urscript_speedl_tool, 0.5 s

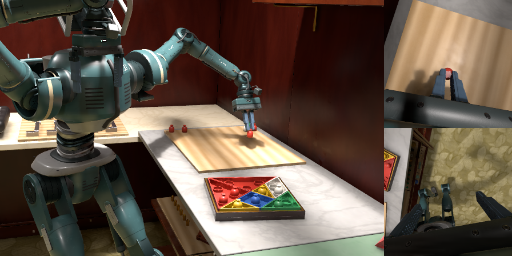R -221 200 1087, 0 100 0, -66 0 -75, 110. L 253 497 1814, 15 90 -40, -94 1 -33, 11. Base. Camera 600, 1 27 96, 100 -3 0

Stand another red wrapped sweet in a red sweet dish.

speedl(in_tool([0.000, 0.000, 0.000, 0.00, 0.00, 0.00]), a=5) # right
rq_move(0) # right
speedl(in_tool([0.244, 0.123, 0.116, -0.44, 0.00, 0.93]), a=5) # left
rq_move(254) # left
set_base([0.000, 0.000, 0.000])
